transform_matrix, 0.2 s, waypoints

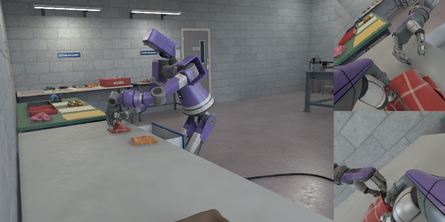R 481 -75 855, 30 92 -24, 95 -31 -1, 21, tips 15 29 124, 21 65 125, 4 65 125, -13 65 122. L 575 -25 841, 0 0 -100, 0 100 0, 0, tips 20 -48 121, 23 -61 127, 5 -49 123, -13 -49 122. Base. Camera 1126 1773 1257, -47 -86 -18, -87 48 -5
right matrix: 0.083 0.950 0.302 0.481 0.227 -0.313 0.922 -0.075 0.970 -0.008 -0.242 0.855; gripper: 0.021; thumb: 0.015 0.029 0.124; index: 0.021 0.065 0.125; middle: 0.004 0.065 0.125; ring: -0.013 0.065 0.122
left matrix: -1.000 0.003 0.000 0.575 0.003 1.000 0.003 -0.025 0.000 0.003 -1.000 0.841; gripper: 0.000; thumb: 0.020 -0.048 0.121; index: 0.023 -0.061 0.127; middle: 0.005 -0.049 0.123; ring: -0.013 -0.049 0.122
base: 0.000 0.000 0.000

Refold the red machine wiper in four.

right matrix: 0.082 0.950 0.302 0.480 0.226 -0.313 0.923 -0.090 0.971 -0.007 -0.240 0.858; gripper: 0.023; thumb: 0.015 0.027 0.124; middle: 0.004 0.066 0.125; ring: -0.013 0.067 0.122
left thumb: 0.020 -0.072 0.108; index: 0.019 -0.035 0.116; middle: 0.005 -0.044 0.120
